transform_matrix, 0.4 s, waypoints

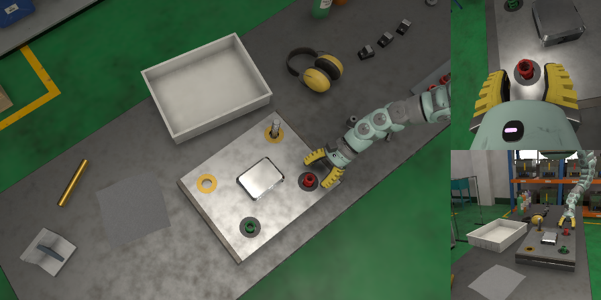R 380 -209 44, 51 -59 -62, -77 -64 -1, 55. Camera 785 -397 1159, -37 -7 -93, -13 99 -2
matrix: 0.393 -0.765 0.510 0.380 -0.481 -0.644 -0.595 -0.209 0.784 -0.012 -0.621 0.044; gripper: 0.055

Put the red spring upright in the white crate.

matrix: 0.411 -0.751 0.517 0.397 -0.471 -0.661 -0.585 -0.227 0.781 -0.003 -0.625 0.024; gripper: 0.043
